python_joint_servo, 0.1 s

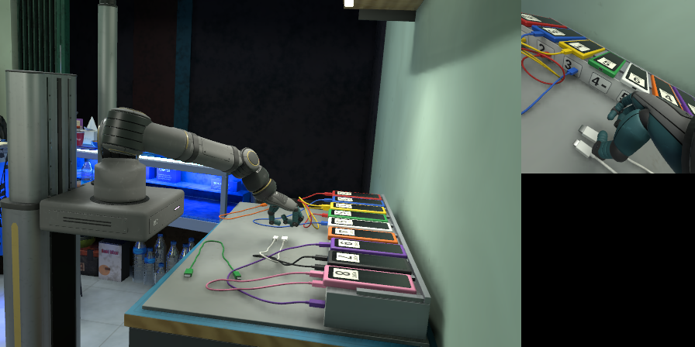R joints 69 79 79 125 62 -42 -101, 492 73 900, 0 34 -94, 100 -1 0, 13, tips 14 22 91, 14 57 92, 5 37 62. Torso joints 587. Base. Camera 618 -1150 1250, -16 97 -17, 98 17 6
arm.servo_j([1.202, 1.381, 1.380, 2.182, 1.087, -0.733, -1.765])
arm.gripper.move(0.013)
arm.move_thumb(0.014, 0.022, 0.091)
arm.move_index(0.014, 0.057, 0.092)
arm.move_middle(0.005, 0.037, 0.062)
torso.move(0.587)
base.move(0.000, 0.000, 0.000)

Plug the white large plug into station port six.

arm.servo_j([1.194, 1.391, 1.368, 2.186, 1.061, -0.732, -1.747])
arm.move_thumb(0.015, 0.022, 0.091)
arm.move_index(0.014, 0.058, 0.092)
